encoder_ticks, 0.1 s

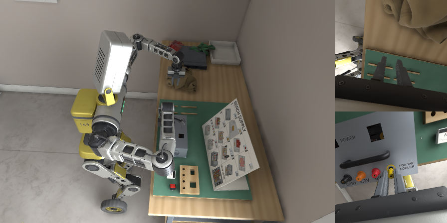R joints 100 24 -91 116 -81 89 -88, 336 -38 967, 1 0 -100, -1 -100 0, 13. L joints 127 75 -124 109 99 -89 121, 387 374 964, 0 0 -100, 100 0 0, 23. Torso joints 376. Base. Camera 310 -742 1988, 2 64 -76, 100 3 5
3183,2322,1017,3372,1128,3065,1052,13,3490,2906,639,3290,3173,1035,3423,23,376,0,0,2048

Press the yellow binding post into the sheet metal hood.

3183,2323,1017,3372,1128,3064,1051,0,3490,2907,639,3290,3173,1035,3423,23,376,0,0,2048
